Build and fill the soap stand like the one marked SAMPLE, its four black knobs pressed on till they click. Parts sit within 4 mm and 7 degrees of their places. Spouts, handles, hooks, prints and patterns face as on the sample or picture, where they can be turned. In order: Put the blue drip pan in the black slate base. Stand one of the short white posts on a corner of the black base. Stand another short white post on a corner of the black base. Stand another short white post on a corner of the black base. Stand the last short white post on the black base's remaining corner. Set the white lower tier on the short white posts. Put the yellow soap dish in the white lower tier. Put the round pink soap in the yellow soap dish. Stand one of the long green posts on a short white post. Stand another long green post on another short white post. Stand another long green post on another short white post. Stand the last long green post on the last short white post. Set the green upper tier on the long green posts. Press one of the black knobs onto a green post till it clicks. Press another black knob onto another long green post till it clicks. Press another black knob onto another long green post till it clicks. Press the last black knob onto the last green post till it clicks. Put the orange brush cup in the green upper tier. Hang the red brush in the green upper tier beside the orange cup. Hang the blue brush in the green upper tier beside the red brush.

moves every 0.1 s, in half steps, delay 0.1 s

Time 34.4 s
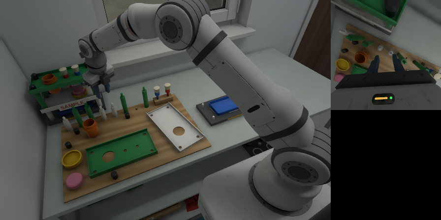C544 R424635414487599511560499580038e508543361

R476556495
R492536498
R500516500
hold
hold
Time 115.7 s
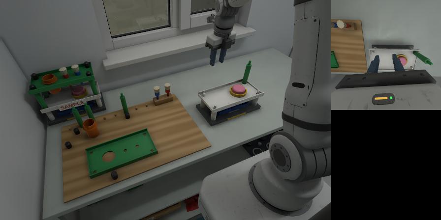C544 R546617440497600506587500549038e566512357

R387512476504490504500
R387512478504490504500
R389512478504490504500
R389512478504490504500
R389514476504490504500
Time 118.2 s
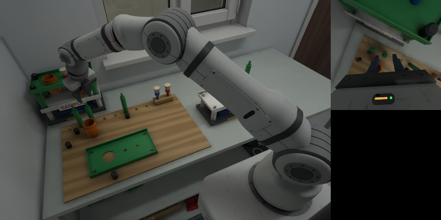C544 R409633408478596517559499581038e500549357

hold
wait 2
R500500500
hold
hold
R500520500498498500500
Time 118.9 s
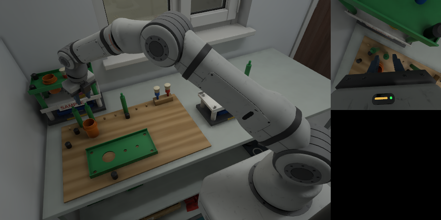C544 R407635407477596518559499581038e499550357

R500540500
R500558500
R500560500500500502500
R502554498
R502540500
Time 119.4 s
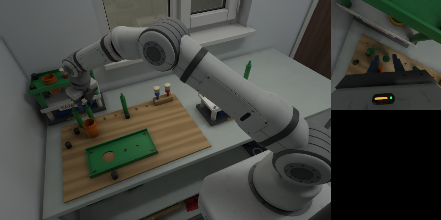C544 R407645407476596517558500581038e497554358

R500520500
R500508500
hold
hold
R500498500500500500473
hold
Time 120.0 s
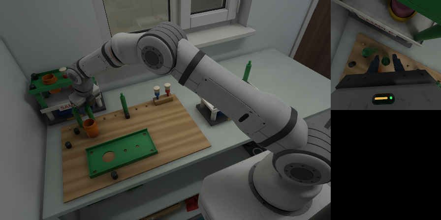C544 R407651408476596517559501581038e496556359

hold
hold
hold
hold
R502498498
R500484498
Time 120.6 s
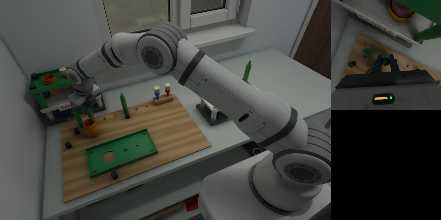C544 R407651408476596517559501581021e496556359

R502464500
R506434502
R516414503500502500500
R538402504500506500500
R563406509500508498500
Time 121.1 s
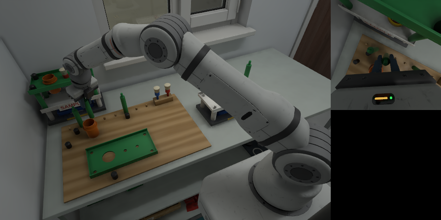C544 R408642408476596517559501581021e500550357

R585422511500510498500
R601442514500512500500
R611464514500514500500
R617476516500514498500
R619490515500516498500
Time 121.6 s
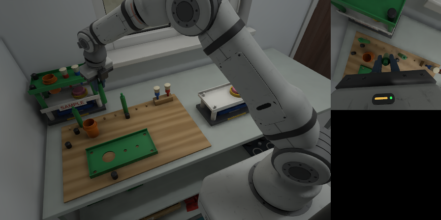C544 R430622411477595519566501575021e516531354

R619496515500516498500
R621500515500514498500
R619502515500514498500
R619504515500516500500
R619502515500516500500
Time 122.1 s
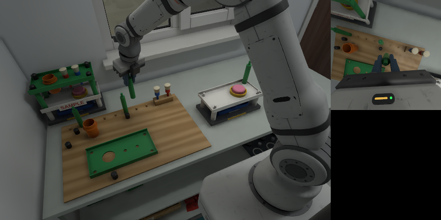C544 R457620415480596522574500567021e534518351

R621502515500514498500
R619502515500514498500
R619504515500516498500
R619502515500516500500
R619502515500516498500
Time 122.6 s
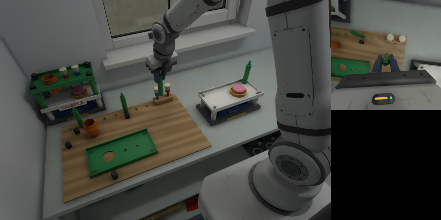C544 R490621421484596524583500555021e549511348

R619504515500514498500
R619506515500514498500
R617506516500514500500
R609508514500514498500
R597512513500512498500
